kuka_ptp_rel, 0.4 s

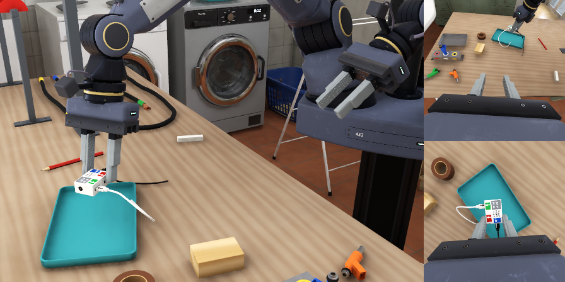R joints 12 48 -25 61 10 51 146, 615 -457 85, 26 1 -96, 2 -100 -1, 35. L joints -73 37 -34 125 -17 -15 19, 409 -116 183, 58 -53 -62, -67 -74 0, 40. Torso joints 496. Camera 1181 -26 456, -84 -34 -41, -38 93 0

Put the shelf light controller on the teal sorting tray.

R: PTP_REL {A1 2.50, A2 5.10, A3 0.74, A4 -1.25, A5 1.46, A6 -3.80, A7 -0.89}
R: GRIP(0.4)
